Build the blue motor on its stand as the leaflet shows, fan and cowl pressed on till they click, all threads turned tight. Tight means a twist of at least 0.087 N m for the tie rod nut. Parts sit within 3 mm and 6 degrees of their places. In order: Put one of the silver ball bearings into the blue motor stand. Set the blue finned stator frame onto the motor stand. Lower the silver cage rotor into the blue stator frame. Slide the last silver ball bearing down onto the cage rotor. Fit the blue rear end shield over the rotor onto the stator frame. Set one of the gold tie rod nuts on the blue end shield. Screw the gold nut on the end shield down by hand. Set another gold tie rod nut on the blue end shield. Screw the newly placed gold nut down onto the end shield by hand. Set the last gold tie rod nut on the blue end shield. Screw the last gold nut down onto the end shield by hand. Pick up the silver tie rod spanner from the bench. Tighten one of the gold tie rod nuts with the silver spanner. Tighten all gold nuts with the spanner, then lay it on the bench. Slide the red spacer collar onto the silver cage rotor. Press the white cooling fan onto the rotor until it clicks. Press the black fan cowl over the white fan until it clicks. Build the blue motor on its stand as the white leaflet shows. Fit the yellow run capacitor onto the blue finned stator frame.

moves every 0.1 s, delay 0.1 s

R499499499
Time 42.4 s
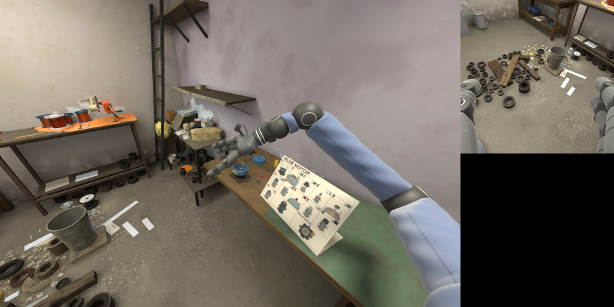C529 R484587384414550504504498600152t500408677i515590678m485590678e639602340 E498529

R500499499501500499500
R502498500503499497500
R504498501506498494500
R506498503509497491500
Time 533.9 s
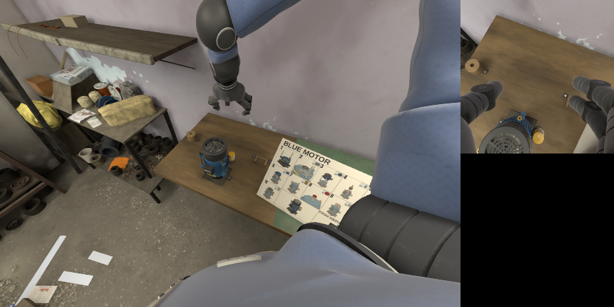C549 R500602394506584554599500490096t500440677i515559678m485558678e584471357 E480549

hold
hold
hold
hold
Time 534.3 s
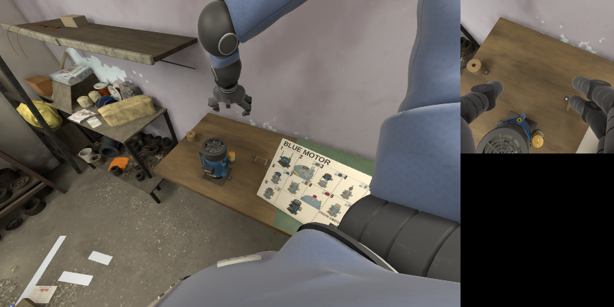C549 R500602394505584555600500490096t500440677i515559678m485558678e584471357 E480549

R500500499
hold
R499500498
hold
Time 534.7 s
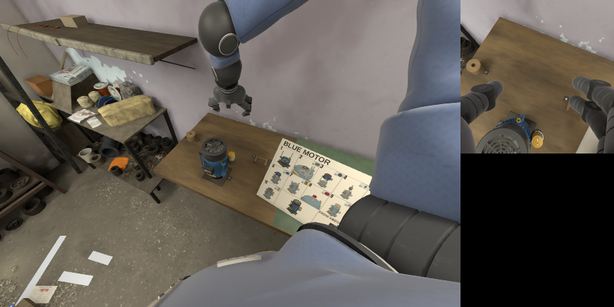C549 R500603394505584555600500490096t500440677i515559678m485558678e584471357 E480549

hold
hold
hold
hold
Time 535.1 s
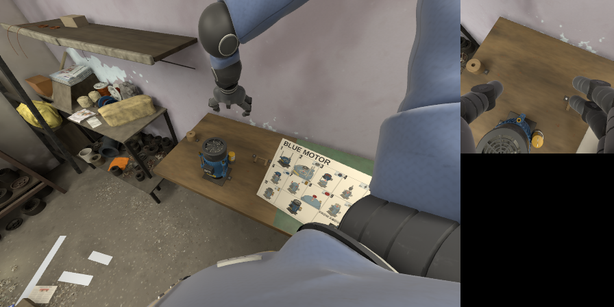C549 R500603394505584555600500490096t500440677i515559678m485558678e584471357 E480549

hold
hold
hold
hold
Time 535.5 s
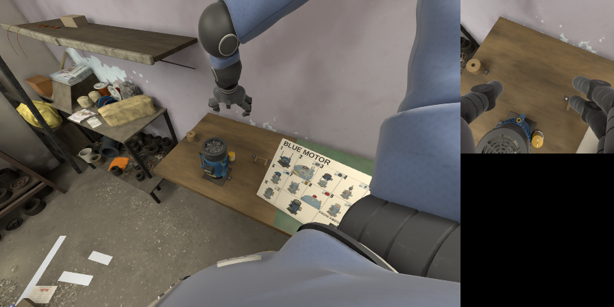C549 R500603394505584555600500490096t500440677i515559678m485558678e584471357 E480549

done
